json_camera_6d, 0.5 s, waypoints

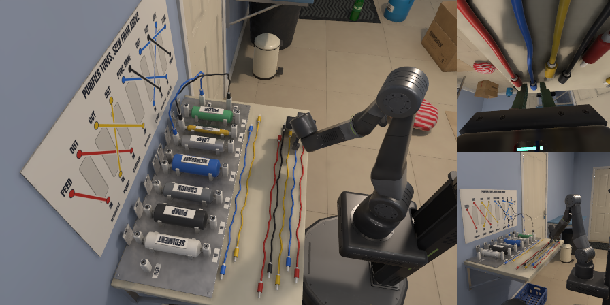R 292 -121 1329, 14 -11 98, -98 -15 12, 25. Base. Camera 999, 0 -61 -79
{"arm": {"position": [0.292, -0.121, 1.329], "rotation": [-0.132, 0.983, 0.125, -0.982, -0.147, 0.119], "gripper": 0.025}, "base": [0.000, 0.000, 0.000]}

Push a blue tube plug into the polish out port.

{"arm": {"position": [0.292, -0.124, 1.326], "rotation": [-0.132, 0.983, 0.125, -0.982, -0.147, 0.119], "gripper": 0.000}, "base": [0.000, 0.000, 0.000]}
